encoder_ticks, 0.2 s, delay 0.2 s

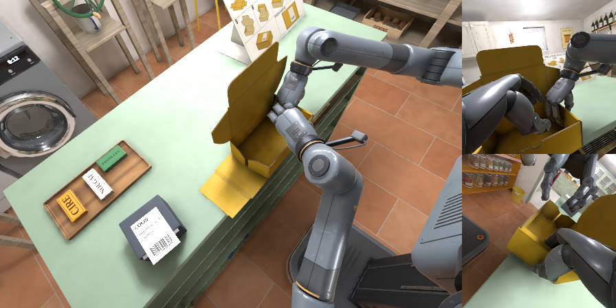R joints 32 44 -29 105 85 -83 -48, 519 -123 28, -2 -1 -100, -6 100 -1, 3, tips 17 37 123, 24 57 124, 6 57 123, -13 57 120. L joints 14 37 -52 136 -12 -55 79, 466 -37 132, 32 -57 -75, -90 7 -43, 41, tips 17 -15 124, 26 -70 125, 6 -77 124, -16 -80 121. Torso joints 646. Base. Camera 311 339 646, 37 -32 -87, -75 -65 -8
2414,2553,1718,3248,3012,1101,1506,3,17,37,123,24,57,124,6,57,123,-13,57,120,2202,2469,1456,3591,1912,1428,2946,41,17,-15,124,26,-70,125,6,-77,124,-16,-80,121,646,0,0,2048

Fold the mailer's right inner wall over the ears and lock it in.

2413,2552,1716,3247,3011,1102,1503,0,20,61,113,23,44,119,6,49,119,-14,56,119,2284,2334,1357,3516,1795,1231,2937,28,17,-22,124,25,-62,125,6,-69,124,-15,-72,121,647,0,0,2048
